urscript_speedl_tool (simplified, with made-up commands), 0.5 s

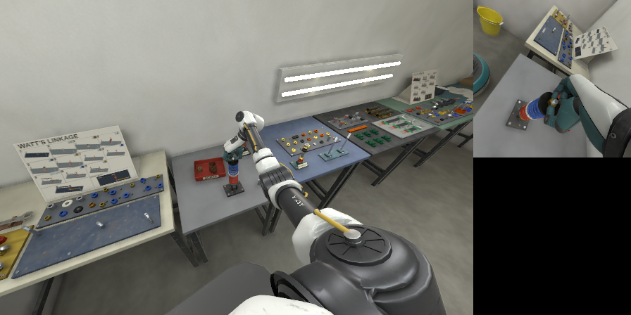R -20 562 575, 0 100 0, -97 0 -24, 6, tips 17 31 107, 18 60 109, 6 43 74, -10 40 66, -21 39 60. Base. Head -32 43. Camera 806, 0 68 73, 100 0 0

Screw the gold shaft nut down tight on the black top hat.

speedl(in_tool([0.002, -0.004, 0.001, 0.01, 0.01, 1.76]), a=5)
rq_move(255)
set_thumb([0.002, 0.019, -0.010])
set_index([0.004, -0.021, -0.012])
set_middle([0.000, 0.000, -0.009])
set_ring([0.000, 0.000, -0.008])
set_little([0.002, 0.002, -0.007])
set_base([0.000, 0.000, 0.000])
set_head([0.00, 0.00])
